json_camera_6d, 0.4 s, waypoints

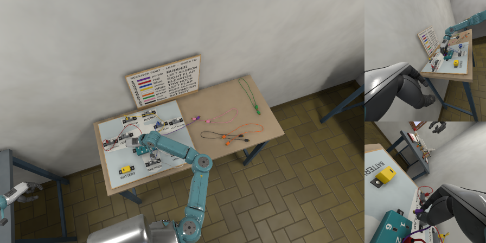R -292 134 1349, -21 16 97, -98 -2 -21, 0, tips 16 35 124, 17 55 126, 7 45 62. L -684 337 1088, 32 35 88, -36 90 -23, 15, tips 15 -26 124, 15 -68 125, 7 -44 75. Base. Camera 1356, -2 -43 -90
{"right": {"position": [-0.292, 0.134, 1.349], "rotation": [0.010, 0.988, -0.157, -0.978, -0.023, -0.209], "gripper": 0.000, "thumb": [0.016, 0.035, 0.124], "index": [0.017, 0.055, 0.126], "middle": [0.007, 0.045, 0.062]}, "left": {"position": [-0.684, 0.337, 1.088], "rotation": [0.876, 0.242, -0.417, -0.359, 0.904, -0.231], "gripper": 0.015, "thumb": [0.015, -0.026, 0.124], "index": [0.015, -0.068, 0.125], "middle": [0.007, -0.044, 0.075]}, "base": [0.000, 0.000, 0.000]}

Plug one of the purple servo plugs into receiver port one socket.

{"right": {"position": [-0.279, 0.128, 1.353], "rotation": [0.204, 0.975, 0.085, -0.959, 0.216, -0.182], "gripper": 0.000, "thumb": [0.018, 0.045, 0.121], "index": [0.019, 0.043, 0.122], "middle": [0.007, 0.045, 0.062]}, "left": {"position": [-0.684, 0.337, 1.088], "rotation": [0.876, 0.242, -0.417, -0.359, 0.904, -0.231], "gripper": 0.015, "thumb": [0.015, -0.026, 0.124], "index": [0.015, -0.068, 0.125], "middle": [0.007, -0.044, 0.075]}, "base": [0.000, 0.000, 0.000]}
